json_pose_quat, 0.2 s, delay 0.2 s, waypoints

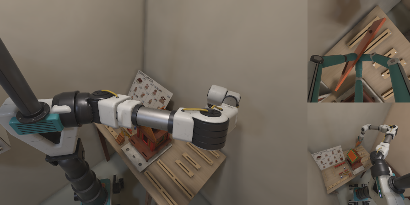R 96 -786 280, 9 -20 -98, -75 63 -20, 0, tips 0 -10 198, 3 3 200, -5 3 199. Base. Camera -426 -294 1037, 70 -18 -69, -19 -98 7
{"arm": {"position": [0.096, -0.786, 0.280], "rotation": [0.001, 0.415, -0.903, 0.110], "gripper": 0.000, "thumb": [0.000, -0.010, 0.198], "index": [0.003, 0.003, 0.200], "middle": [-0.005, 0.003, 0.199]}, "base": [0.000, 0.000, 0.000]}

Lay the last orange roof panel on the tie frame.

{"arm": {"position": [0.100, -0.718, 0.372], "rotation": [0.027, 0.548, -0.833, 0.077], "gripper": 0.010, "thumb": [0.000, 0.003, 0.194], "index": [-0.015, -0.009, 0.190], "middle": [0.012, -0.007, 0.191]}}
